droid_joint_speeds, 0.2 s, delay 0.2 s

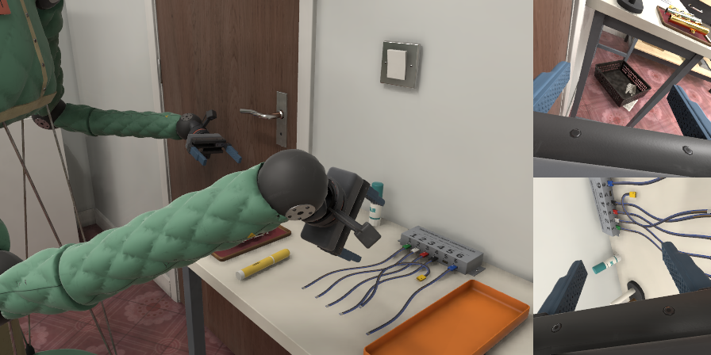R joints 23 17 2 94 57 -80 44, 874 -283 983, 50 64 -58, -36 -46 -81, 85. L joints -29 31 10 120 -82 44 -63, 511 331 872, 64 -72 -26, -71 -68 16, 110. Torso joints 821. Camera 804 -964 1328, -11 93 -36, 99 12 0

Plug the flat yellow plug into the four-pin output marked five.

[0.19, -0.43, 0.19, -0.36, -0.53, 0.03, 1.52, 0.23, 0.00, 0.00, 0.00, 0.00, 0.00, 0.00, 0.00, 0.00, 0.000]
